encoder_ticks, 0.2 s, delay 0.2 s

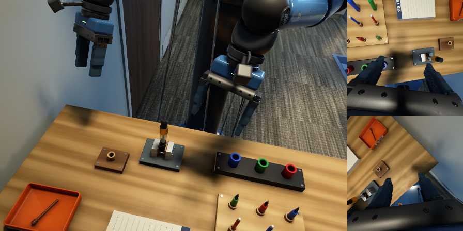R joints 5 -34 131 0 -71 -162, 321 -239 195, 42 -4 -91, -36 -92 -12, 58. L joints -24 -23 126 -3 -84 -160, 342 111 197, 32 -9 -94, -8 -99 7, 90. Torso joints 835. Base. Camera 721 149 580, -65 -24 -73, -40 91 6
2108,1660,3534,2045,1235,201,58,1775,1783,3487,2017,1095,226,90,835,0,0,2048

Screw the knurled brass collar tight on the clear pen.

2108,1661,3533,2045,1235,201,58,1870,1714,3517,2049,1198,189,94,835,0,0,2048
